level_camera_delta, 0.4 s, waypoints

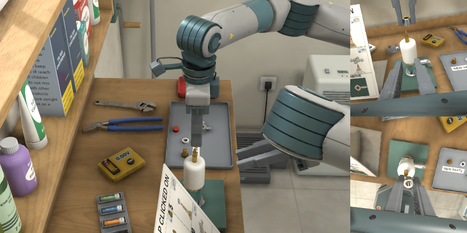R 42 707 807, 0 100 0, 4 0 100, 20. L 149 765 794, -91 42 4, 4 0 100, 26. Base. Camera 1775, -1 62 78, 100 1 0

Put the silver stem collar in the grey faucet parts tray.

R547535592500500500480 L500500501500500500500 B500500500
